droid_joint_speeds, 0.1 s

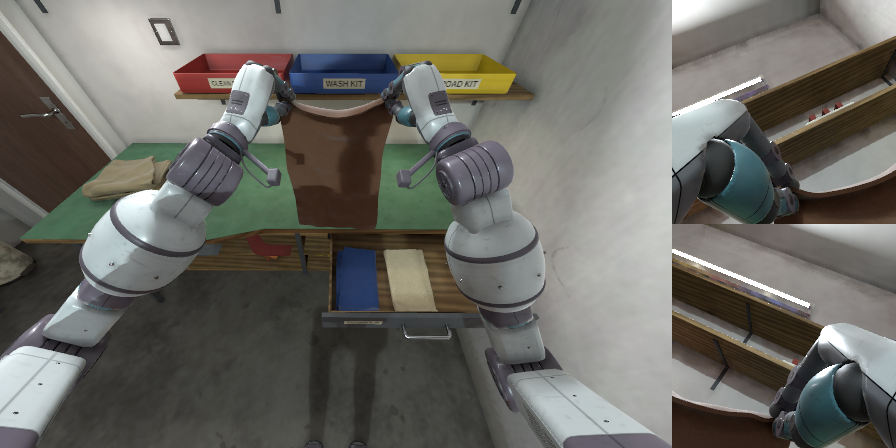R joints 43 23 -12 134 8 -42 23, 706 -118 1281, 89 29 -35, 33 11 94, 0, tips 19 49 153, 30 63 155, 7 63 154. L joints 51 40 -28 133 -9 -43 54, 710 111 1279, 89 -28 -35, -34 10 -94, 0, tips 22 -47 154, 31 -63 155, 7 -59 154. Torso joints 499. Base. Head 0 49. Camera 182 1 1464, 66 0 -75, 0 -100 0

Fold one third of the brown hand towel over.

[-0.02, -0.02, -0.02, 0.02, -0.03, -0.01, 0.00, 1.00, 0.000, 0.000, 0.000, 0.000, 0.000, 0.000, 0.000, 0.000, 0.000, 0.01, 0.01, 0.01, -0.01, 0.03, 0.01, 0.00, 1.00, 0.000, 0.000, 0.000, 0.000, 0.000, 0.000, 0.000, 0.000, 0.000, 0.001, 0.000, 0.000, 0.00, 0.00, 0.00]
